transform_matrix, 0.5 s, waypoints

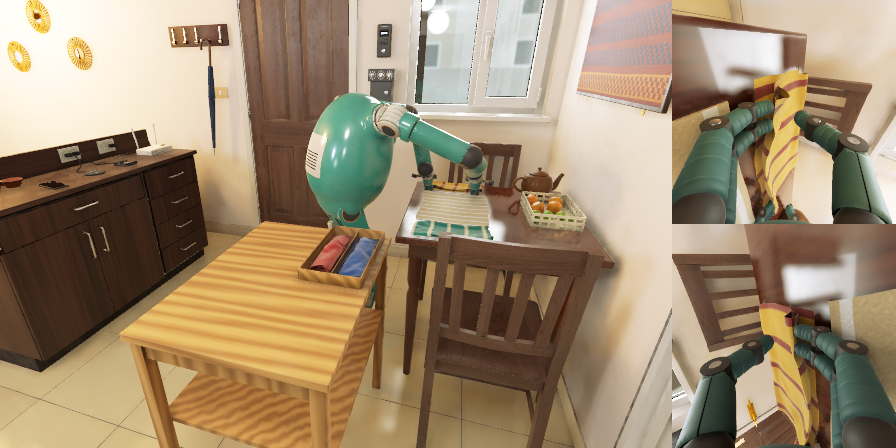R 614 -161 788, 66 53 -53, -42 -33 -85, 23, tips 0 -20 146, 12 19 147, -12 19 147. L 452 4 789, 64 56 -52, 38 35 86, 22, tips 0 20 145, 12 -19 147, -12 -19 147. Base. Camera -792 -1511 1356, 38 84 -39, 91 -41 -1
right matrix: 0.621 -0.420 0.661 0.614 -0.784 -0.328 0.528 -0.161 -0.005 -0.846 -0.533 0.788; gripper: 0.023; thumb: 0.000 -0.020 0.146; index: 0.012 0.019 0.147; middle: -0.012 0.019 0.147
left matrix: -0.664 0.383 0.643 0.452 0.748 0.350 0.564 0.004 -0.009 0.855 -0.518 0.789; gripper: 0.022; thumb: 0.000 0.020 0.145; index: 0.012 -0.019 0.147; middle: -0.012 -0.019 0.147
base: 0.000 0.000 0.000

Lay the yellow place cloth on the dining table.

right matrix: 0.621 -0.420 0.661 0.569 -0.784 -0.328 0.528 -0.205 -0.005 -0.846 -0.533 0.800; thumb: 0.000 -0.021 0.145; index: 0.012 0.019 0.146; middle: -0.012 0.020 0.147
left matrix: -0.664 0.383 0.643 0.408 0.748 0.350 0.564 -0.041 -0.009 0.855 -0.518 0.801; thumb: 0.000 0.020 0.146
